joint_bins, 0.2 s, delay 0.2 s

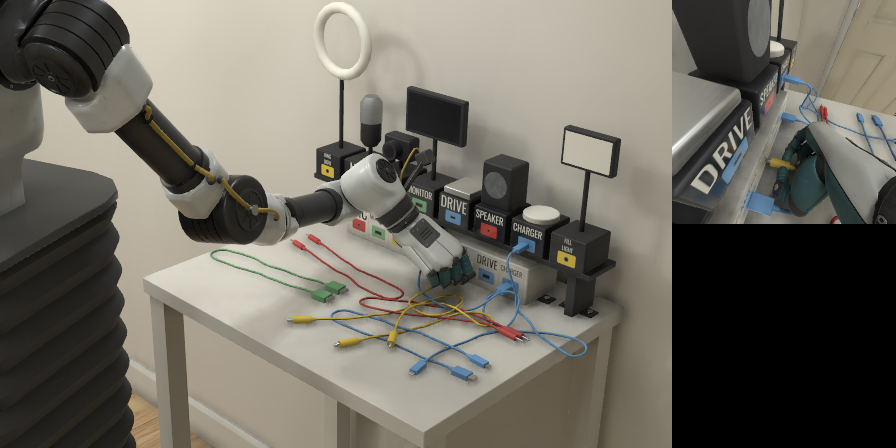R joints 30 14 48 -31 -69 126, 544 -488 12, 44 -14 -89, -39 -92 -5, 1, tips 18 35 106, 19 56 107, 7 45 63, -10 43 56, -22 42 51. Torso joints 422. Base. Camera -959 -969 809, 83 38 -41, 42 -91 1

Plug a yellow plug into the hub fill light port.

128 128 127 128 128 128 0 129 131 127 129 125 127 128 128 128 128 128 128 128 128 128 128 128 128 128
